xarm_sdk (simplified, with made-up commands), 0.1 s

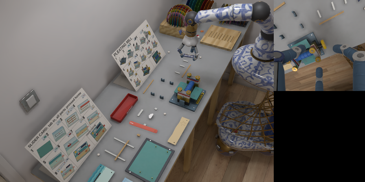R 430 301 234, 0 1 -100, -82 -57 0, 69, tips 0 -43 146, 37 21 146, -37 21 147. Base. Camera -49 1470 1290, 42 -54 -73, -84 -53 -9
arm.set_servo_cartesian([429.7, 301.4, 234.3, -179.9, 0.3, -55.3])
arm.set_gripper_position(414)
arm.move_thumb(0.0, -42.7, 146.1)
arm.move_index(36.8, 21.3, 146.2)
arm.move_middle(-37.0, 21.1, 146.5)
base.move(0.0, 0.0, 0.0)

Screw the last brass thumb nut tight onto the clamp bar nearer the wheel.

arm.set_servo_cartesian([430.3, 299.5, 234.6, -180.1, 0.2, -55.2])
arm.set_gripper_position(415)
arm.move_thumb(0.0, -42.9, 146.1)
arm.move_index(37.1, 21.4, 146.1)
arm.move_middle(-37.3, 21.2, 146.5)
base.move(0.0, -0.1, 0.0)
